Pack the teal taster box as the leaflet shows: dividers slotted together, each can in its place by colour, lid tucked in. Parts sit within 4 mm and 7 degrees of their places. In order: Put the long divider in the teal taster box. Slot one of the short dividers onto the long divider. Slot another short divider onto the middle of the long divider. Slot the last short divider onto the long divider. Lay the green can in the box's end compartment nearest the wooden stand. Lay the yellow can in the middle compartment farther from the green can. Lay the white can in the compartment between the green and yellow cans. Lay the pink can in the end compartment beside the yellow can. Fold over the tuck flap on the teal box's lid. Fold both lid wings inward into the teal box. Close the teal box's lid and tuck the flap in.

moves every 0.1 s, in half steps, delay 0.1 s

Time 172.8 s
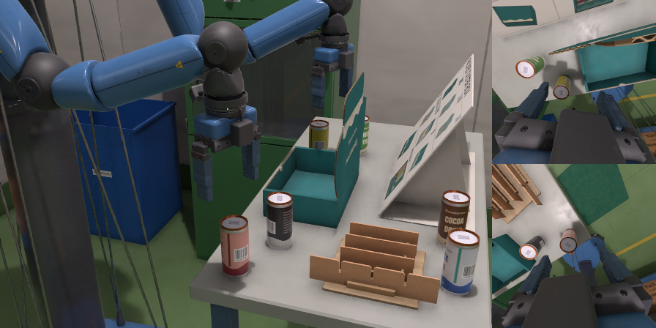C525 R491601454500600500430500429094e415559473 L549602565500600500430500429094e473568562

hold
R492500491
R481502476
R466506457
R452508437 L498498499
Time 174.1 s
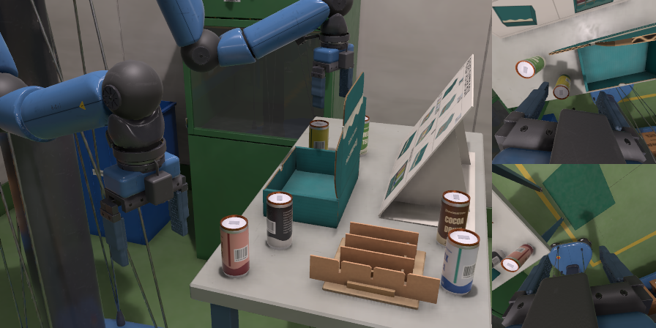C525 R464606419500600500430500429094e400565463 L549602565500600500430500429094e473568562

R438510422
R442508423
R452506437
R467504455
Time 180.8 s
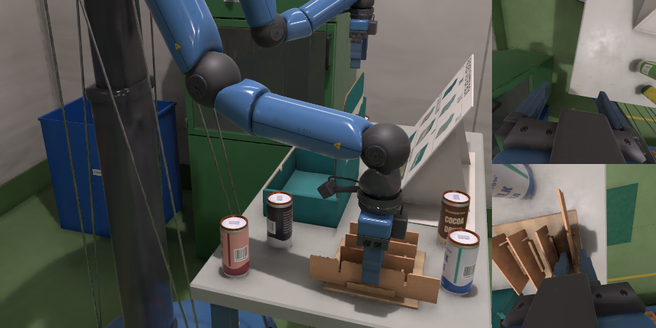C525 R550638441499600500465500406024e485563483 L581602653500600500465500406094e513568619

hold
R500498500500500500476
hold
hold
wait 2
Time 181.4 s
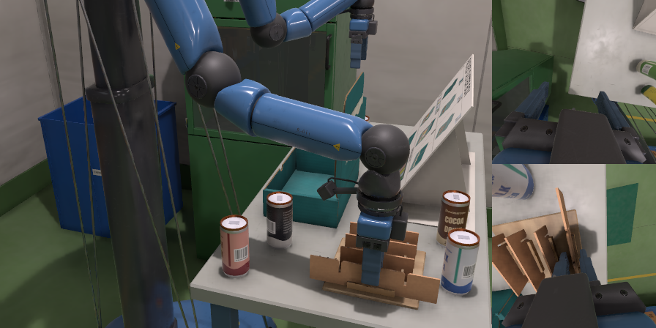C525 R550638441499600500465500406024e485563483 L581602653500600500465500406094e513568619

hold
hold
hold
hold
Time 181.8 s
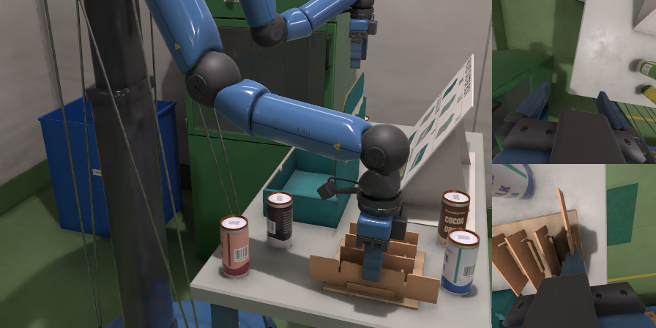C525 R550638441499600500465500406002e485563483 L581602653500600500465500406094e513568619

hold
R499500502
hold
hold
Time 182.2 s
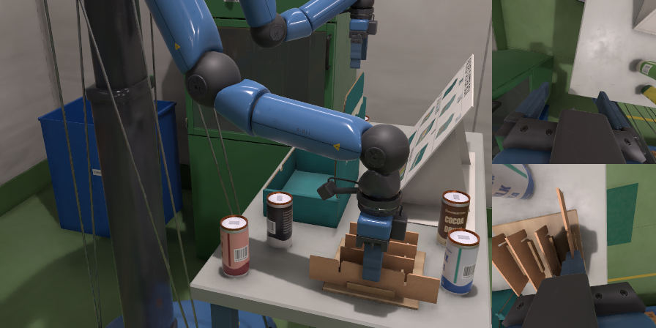C525 R550638441499600500465500406002e484563483 L581602653500600500465500406094e513568619

R500480500 L490506486501506498500
R497458501 L479514468499514496500
R490436503500496500500 L466522446500524494500
R480422508498490499500 L455526427500532494500
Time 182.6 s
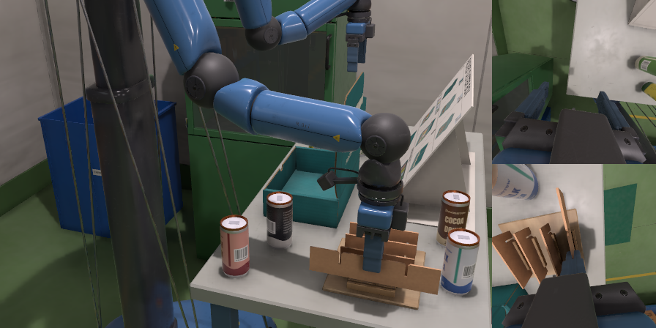C525 R550632441499600500466500406002e483564484 L579604648502600500458501409094e510570617

R457424519498480499500 L448520419498536495500
R437434529497470501500 L444514417497538497500
R427448534495466502500 L442510417496538499500
R426460538495464502500 L443506415496536501500
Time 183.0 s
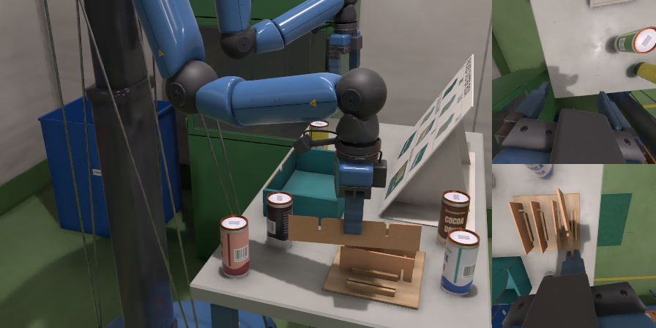C525 R542618445500600498479498402002e475568489 L569608632505600498438502422094e493573609

R429470541496464501500 L443502415496536501500
R431476542497464501500 L443502415496538501500
R431482546497462501500 L441500414494538500500
R434488551497462501500 L439500413493536502500
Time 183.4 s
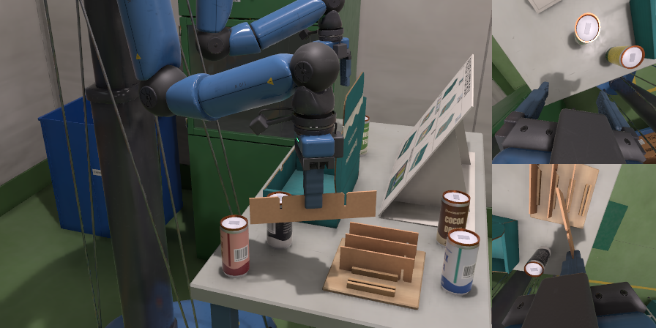C525 R524610455501600494510494401002e461572498 L554609611504600494416500445094e478573605

R441492556497464501500 L439500413495536502500
R449496563499464502500 L440500416496538501500
R462498574501464503500 L442502417494536500500
R478500583501464503500 L444502422493534502500
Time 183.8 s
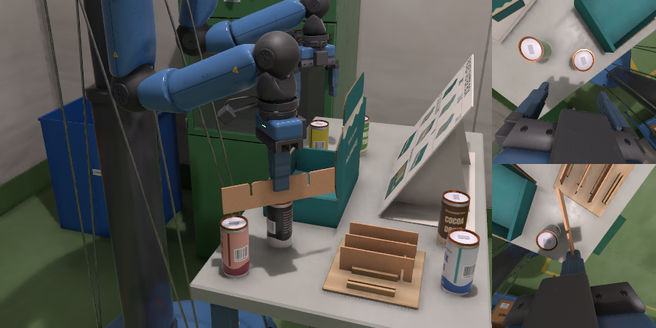C525 R512608468502600493537493407002e445573508 L541609592502600490404499471094e465570609

R497502590501464503500 L458500439495526502500
R510506594504466501500 L474500457497518501500
R521512600506466502500 L487502476
R529516601506464502500
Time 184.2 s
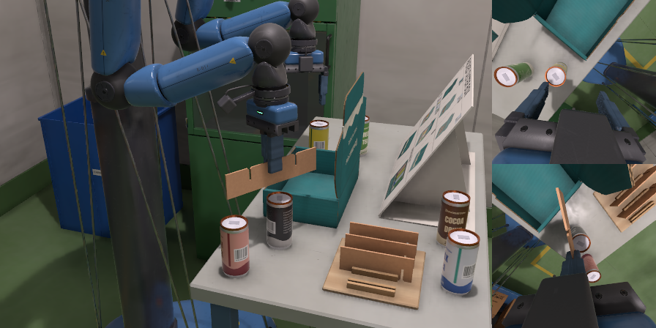C525 R511609488502600495561495421002e436572509 L533609580499599488401498489094e461569617

R534520598504464501500
R536526597504466501500
R538528598504466501500
R541530597504466501500
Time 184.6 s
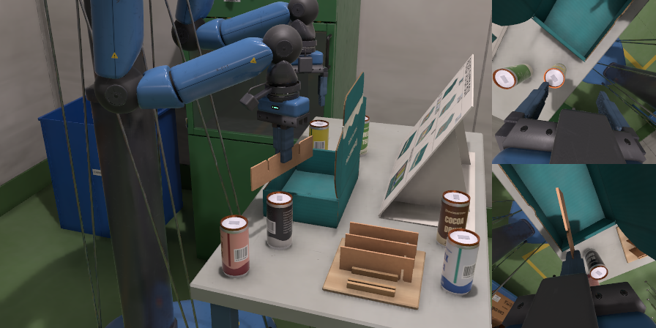C525 R518614509501600497580497440002e438572505 L532609580499599488401497488094e461569617

R541530595506468502500
R538528587506470502500
R530522567504478501500
R520514545502486501500
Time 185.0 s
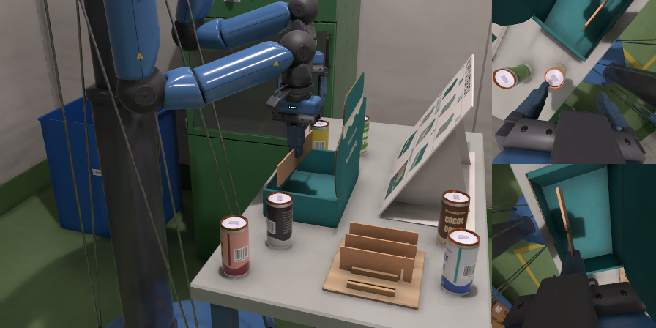C525 R526620528500600499592500461002e449573505 L533609580499599488401497488094e461569617

R511506523503492499500
R504502508
R500500500500500500500
hold
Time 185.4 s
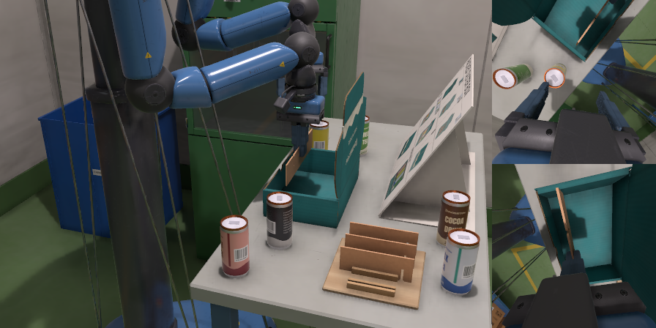C525 R528622533500600500594500465002e453573506 L533609580499599488401497488094e461569617

R502502501
R502510501
R501518498
R499530497
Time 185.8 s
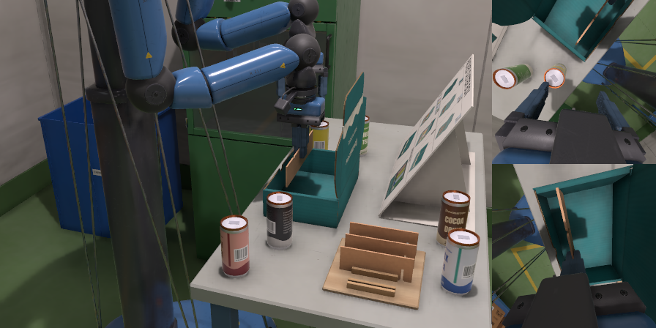C525 R528623533500600500594500465002e453573507 L533609580499599488401497488094e461569617

R501538498
R500542500
R500542500
R500540500
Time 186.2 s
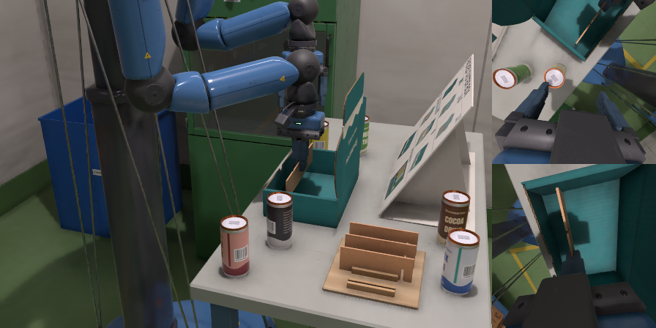C525 R528632532500600500594500465002e452573506 L532609580499599488401497488094e461569617

R500536500
R500528500
R500518500500500500518
hold
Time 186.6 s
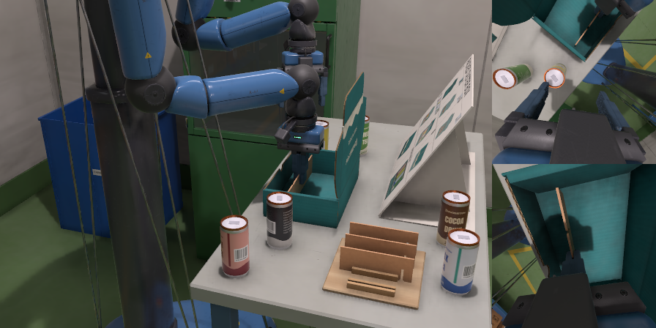C525 R528639532500600500594500465002e453573506 L533609580499599488401497488094e461569617

hold
hold
hold
R500500500
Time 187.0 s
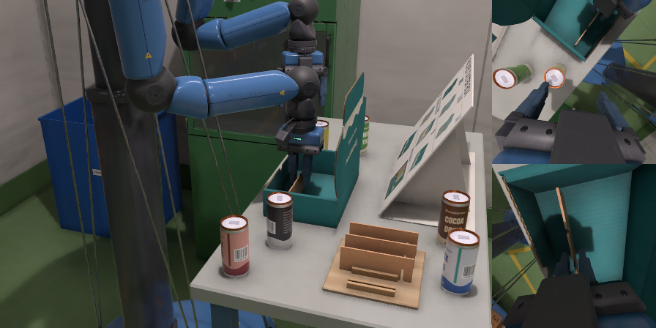C525 R528639532500600500594500465020e453573507 L533609580499599488401497488094e461569617

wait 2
R500480500 L501506485498506499460
R498456499500500500510 L503516472498514499460
R499434491500504500500 L505528455498522499460
R498422480500508500500 L506536439496528499460
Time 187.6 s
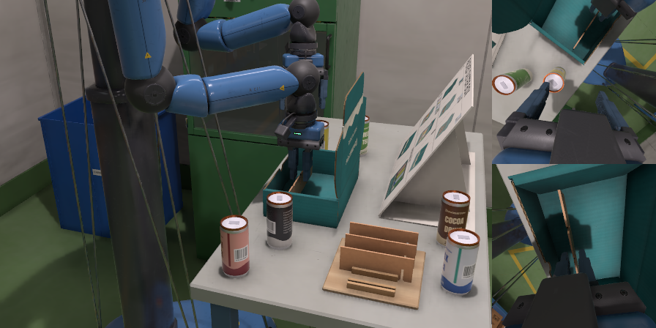C525 R528636532500600500594500465020e452573506 L533610578499599487400497492091e463569618

R495426454500518500500 L505540430496532499460
R489440427501530498500 L505542430496534499473
R488456411501536498500 L505540430494534498500
R491470410501538498500 L506536434494530498500
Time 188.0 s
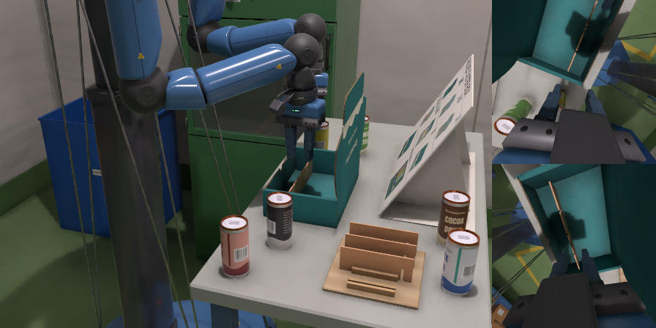C525 R527621525501600500590499456030e449573505 L534618565496599486401498514048e472571617

R495476410498538499500 L504528451496522499500
R500480409498538499500 L502520469498514499500
R506484409498538499500 L501510485498508499500
R512486411500538500500
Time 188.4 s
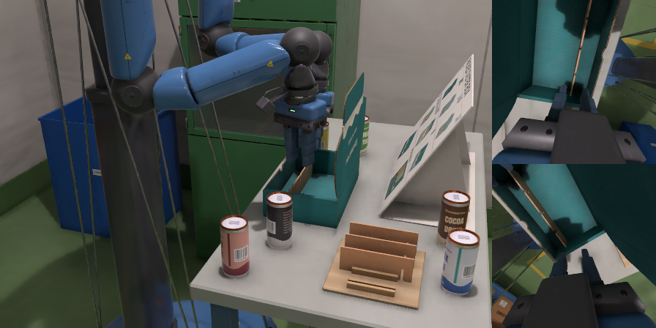C525 R525613503502600500571499430030e446573506 L535626552494599484406500534028e479572614

R517488413500538500500
R523492415499538502500
R530496417499538502500
R535498423499536504500
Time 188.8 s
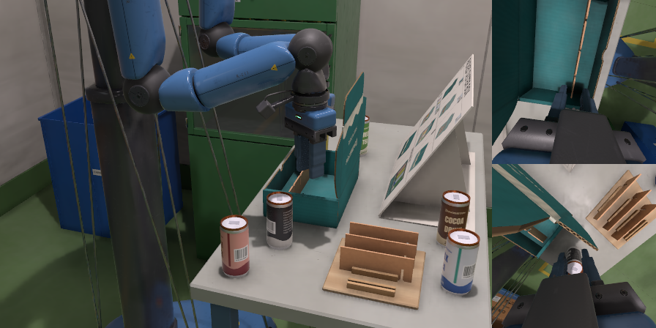C525 R529611484502600501549499413030e453573504 L535626551494598484406500535028e479572614

R539502435500536506500
R544506447500536506500
R546510459499536508500
R547516468501534511500
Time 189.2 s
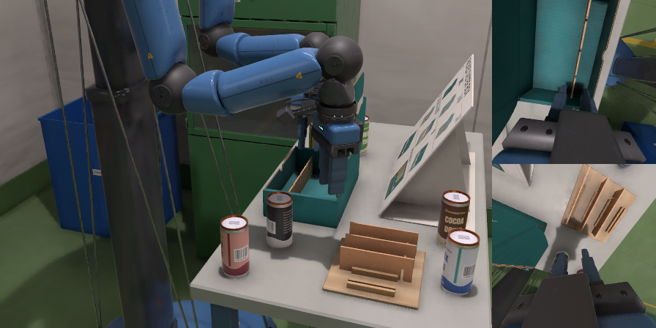C525 R538611470498600501523501403030e467571499 L535626551494598484406500535028e479572614

R549522475500534513500
R550526479499534515500
R550526483501534515500
R549528485501532515500
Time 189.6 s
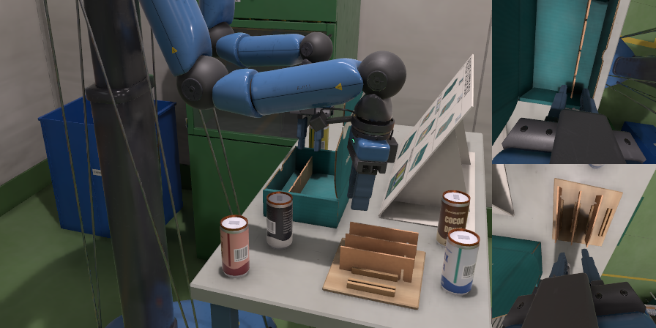C525 R548616464489599503496502400030e482566492 L535626551494598484406500535028e479572614

R548528485499532515500
R544528488500530513500
R535522491501524511500
R523514495502516507500
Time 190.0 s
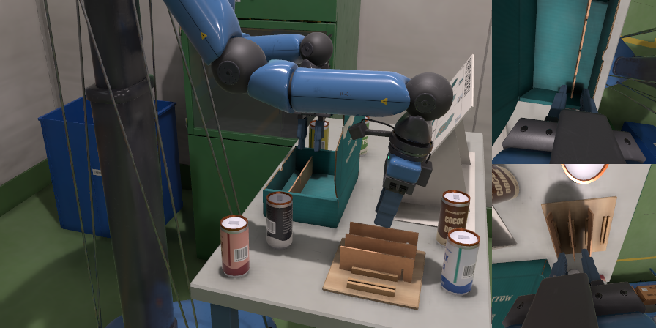C525 R559623461478597507472501404030e498557486 L535626551494598484406500535028e479572614

hold
R502500501500502500500
R497500501
hold
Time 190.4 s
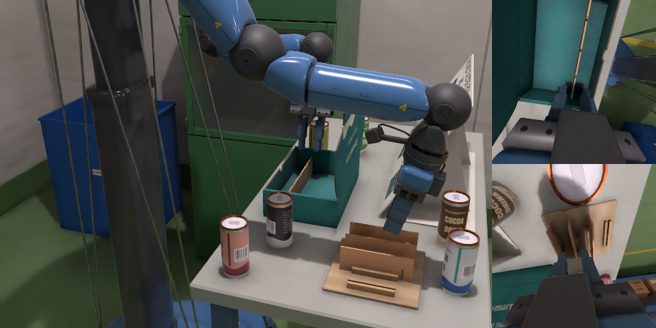C525 R562624460476596510465500407030e504552484 L535626551494598484406500535028e479572614

hold
hold
R500514500498498499494 L501510498
R500530500 L500522500500500500492
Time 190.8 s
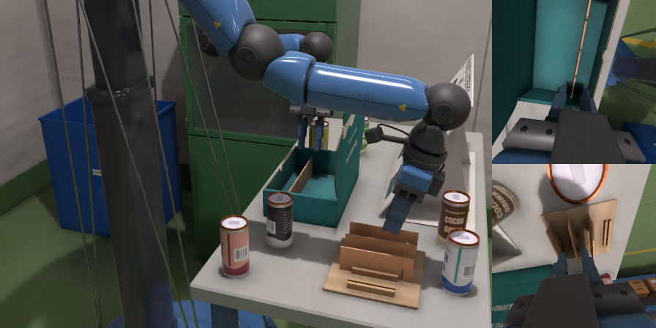C525 R562625460476597510465500406030e504552484 L535626551494598484406500535028e479572614

R500540500 L500528500
R501542498 L500530500500498500500
R501538498 L500530500
R500530500 L500530500
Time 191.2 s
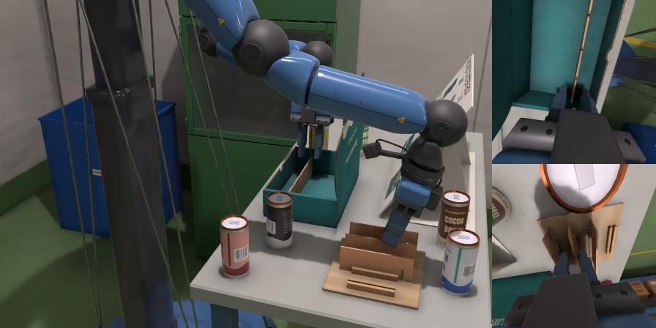C525 R562633460476597509465500406024e506550483 L535632551494598484406500535027e479572614

R500516500 L500526500
L498520499
L497510501
hold
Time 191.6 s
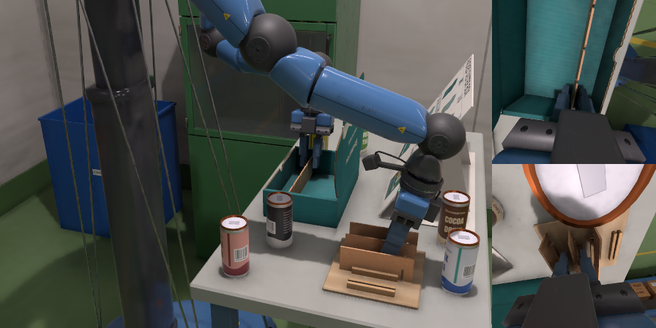C525 R562637460476597509465500406024e508547482 L535638551494598483406500535020e479572614

L500500500
R500500500500500500476 L500500500500500500488
hold
hold
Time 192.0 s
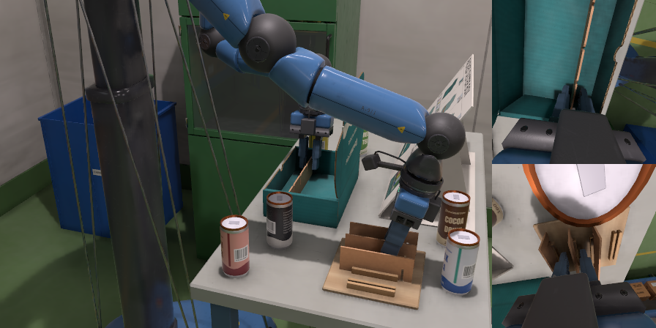C525 R562637460476597509465500406024e508548482 L535639551494598484406500535020e479572614

hold
hold
hold
hold
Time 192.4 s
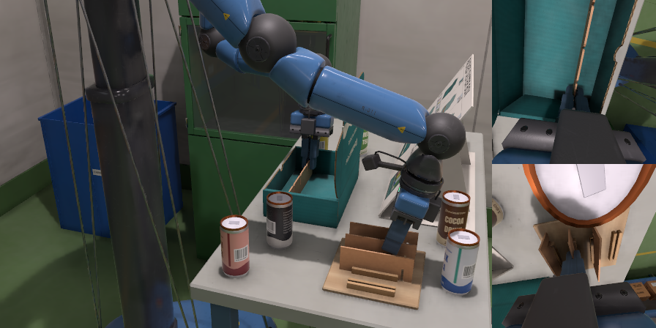C525 R562637460476597509465500406002e508547482 L535638551494598484406500535008e479572614

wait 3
R500480500
R500456500
R497432501500492500500
R496420501500484500500
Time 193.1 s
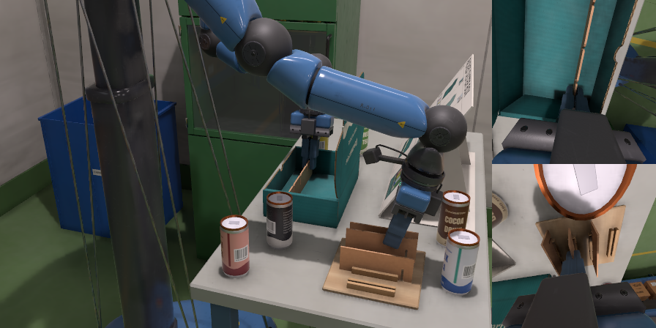C525 R562632460476597509465500406002e506550483 L535639551494598484406500535007e479572614

R494436500501476498500
R494458500499466497500
R494476500498462499500
R494484498498462499500
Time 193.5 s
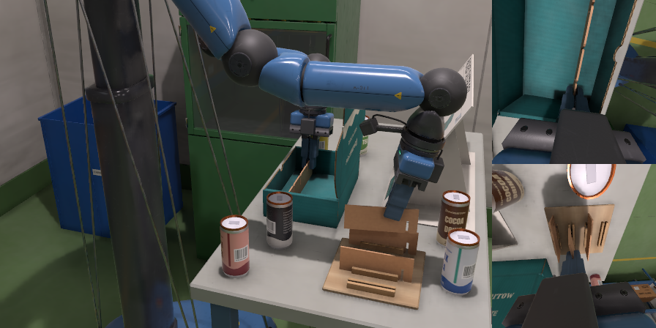C525 R561619460477597504483500401002e500555486 L535638551494598484406500535007e479572614

R494490500501462498500
R492490499499462497500
R489492501499464497500
R487494502499464497500
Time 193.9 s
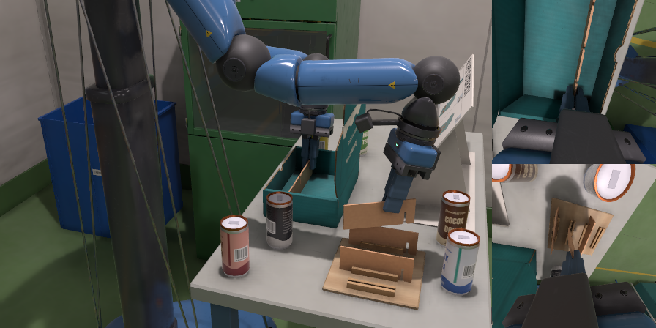C525 R560616459478598496512499401002e497558488 L535639551494598484406500535007e479572614

R485494501501462498500
R483494500501462498500
R480494502499462497500
R480494504499464497500
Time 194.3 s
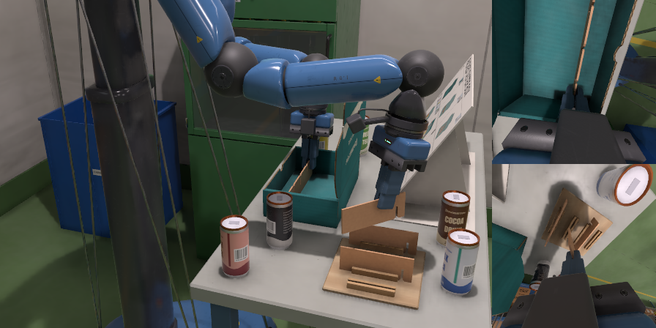C525 R557615460482598491540499408002e492561491 L535638551494598484406500535007e479572614

R477494507501464498500
R473494505500462500500
R468494506498462499500
R468494508499464497500
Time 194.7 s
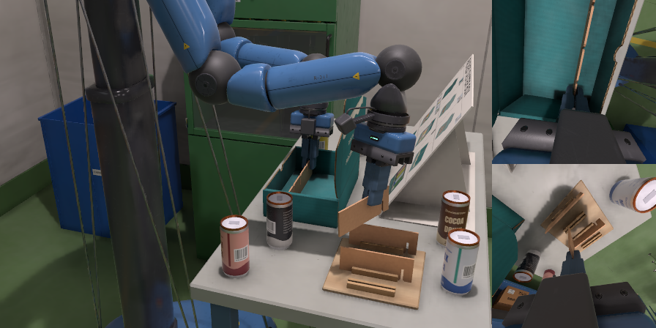C525 R551613461487598486564498423002e484566494 L535638551494598484406500535007e479572614

R465496509501464498500
R463496509500462500500
R463494510500462500500
R461494514500462500500
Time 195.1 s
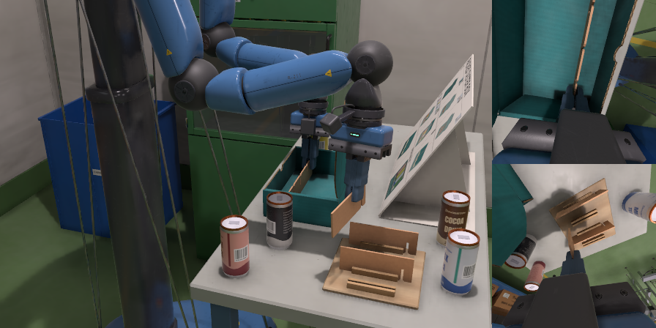C525 R545612462492598483581496441002e474569498 L535638551494598484406500535007e479572614

R461496516500464500500
R461496521500464500500
R464496526500462500500
R468496531500462500500
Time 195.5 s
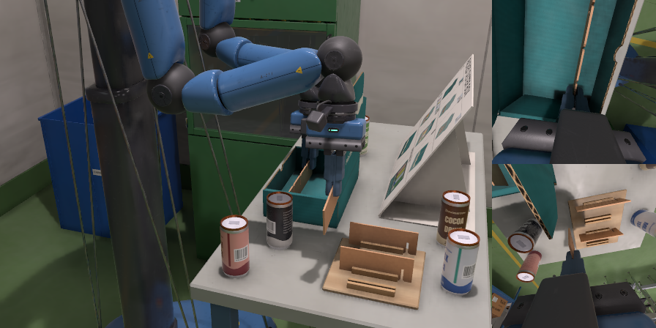C525 R535611466498598481595496470002e463572501 L535638551494598484406500535007e479572614

R473496535500462500500
R477498541500462500500
R478500545500464500500
R480502546500464500500
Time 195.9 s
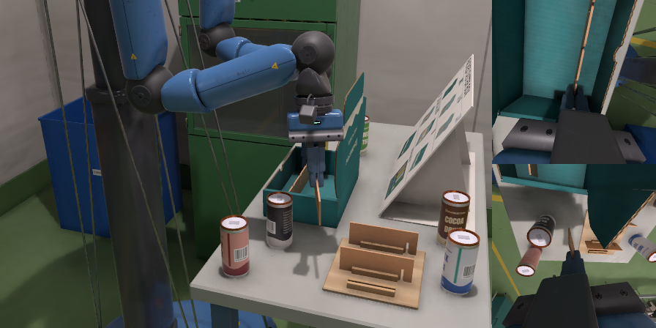C525 R530610472503598481600496496002e452573505 L535638551494598484406500535007e479572614

R482502547500462500500
R483502549500462500500
R485504550500464500500
R483506549500464500500
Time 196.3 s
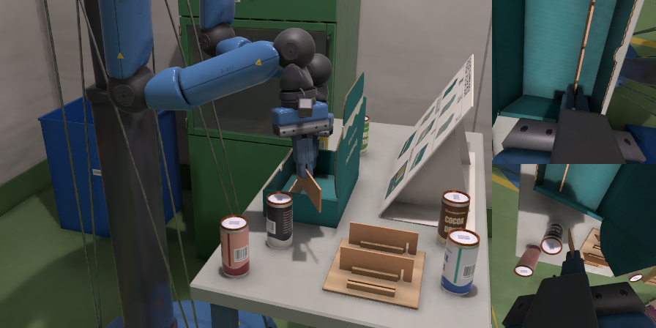C525 R525611484509598482596496528002e443573507 L535638551494598484406500535007e479572614

R484508547498462499500
R486508548498462499500
R489508549498464499500
R492508548498464499500
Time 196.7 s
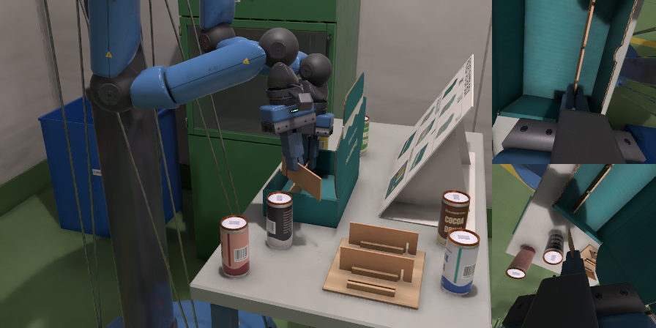C525 R522612495514598484584497554002e435572506 L535638551494598484406500535007e479572614

R498510548498462499500
R505512548498462499500
R513512547496462499500
R521514543496464499500
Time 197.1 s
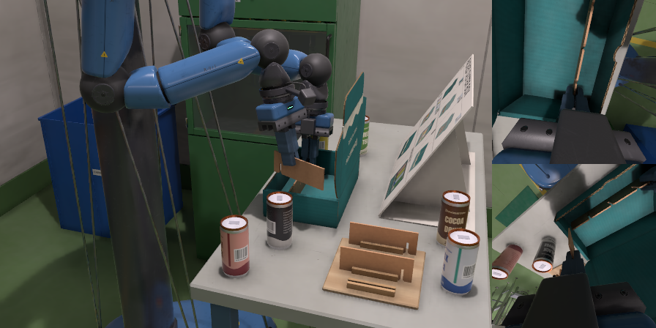C525 R521615506519597487566498575002e432571503 L535638551494598484406500535007e479572614

R528518541498464499500
R531520538498466499500
R528516529499474497500
R519512517499482497500
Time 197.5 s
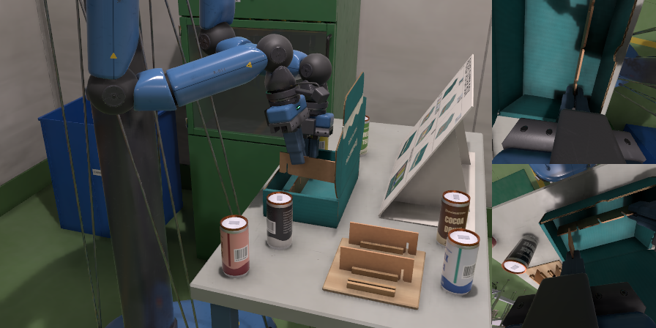C525 R527618515523597490543500590002e437572502 L535638551494598484406500535007e479572614

R509506510
R503500503500496500500
hold
hold
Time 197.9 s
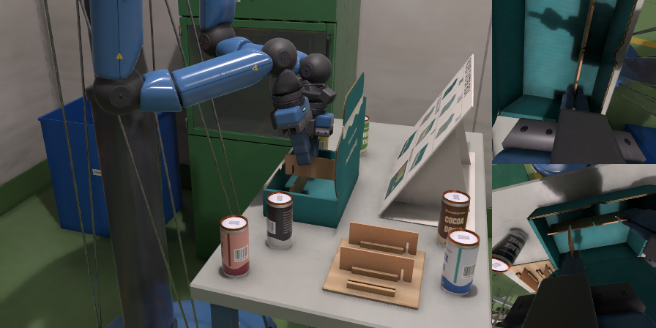C525 R530620518524597491535500594002e438572503 L535638551494598484406500535007e479572614

R501508498500502500500
R501516496
R501522498500502500500
R498526499
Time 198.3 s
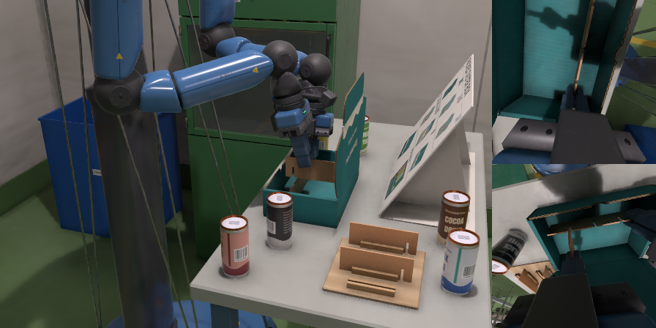C525 R530622517524597491535500594002e438572503 L535638551494598484406500535007e479572614

R498526499
R500526500
R500526500
R500526500
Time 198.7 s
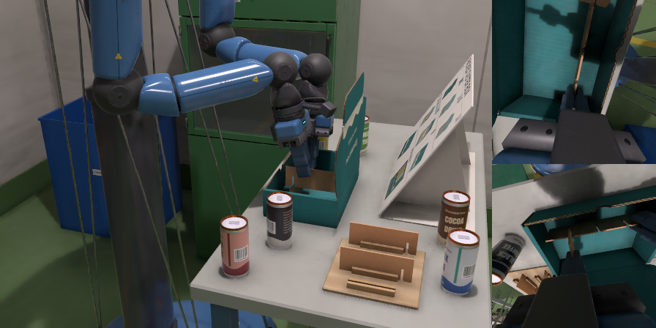C525 R530628517524597491535500594002e438572503 L535638551494598484406500535007e479572614

R500526500
R500526500
R500526500
R500524500
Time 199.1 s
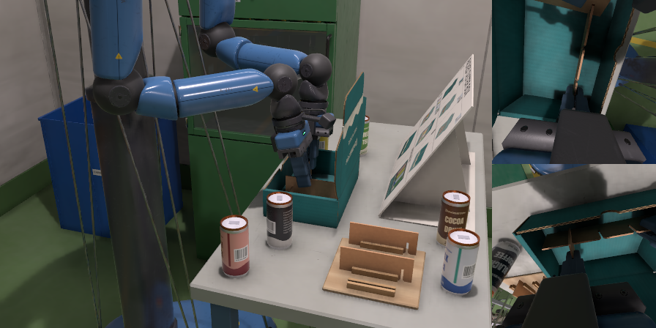C525 R530634517524597491535500594002e438572503 L535638551494598484406500535007e479572614

R500520500
R500514500500500500518 L500500500500500500515
hold
hold
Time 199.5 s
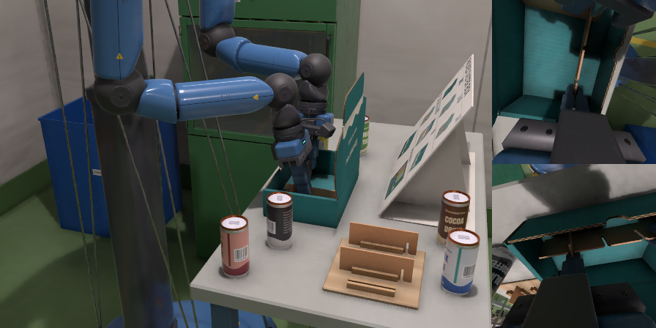C525 R530638517524597491535500594002e439572503 L535639551494598484406500535007e479572614

hold
hold
hold
hold
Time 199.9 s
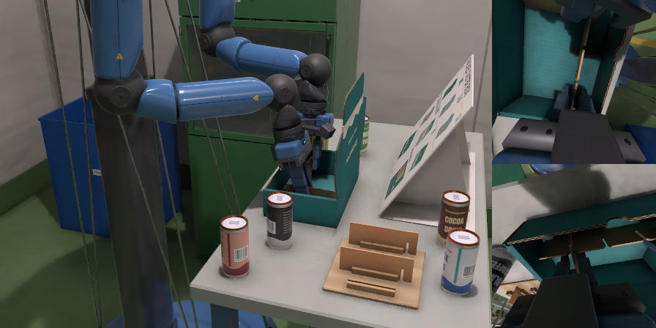C525 R530638517524597491535500594020e439572503 L535639551494598484406500535022e479572614

L500498500
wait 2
R500500500
R500496500 L500496500
R500478500 L500480500
